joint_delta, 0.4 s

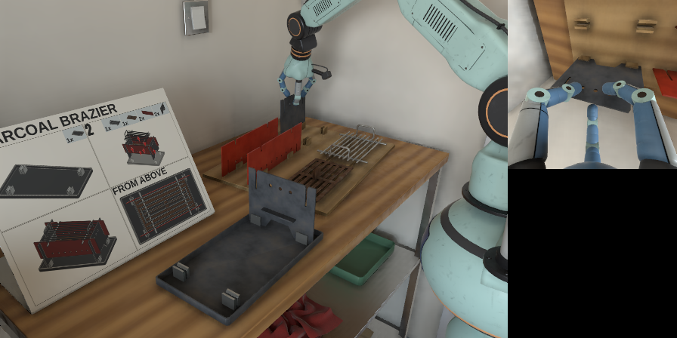R joints 21 49 66 -13 41 -81, 658 -301 136, 26 -28 -92, 39 90 -16, 37, tips 0 -27 145, 22 13 145, -23 13 145. Torso joints 321. Base. Camera -95 831 525, 57 -70 -43, -77 -63 1

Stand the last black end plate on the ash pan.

R500505502498492503481t500511497i487493496m513493497
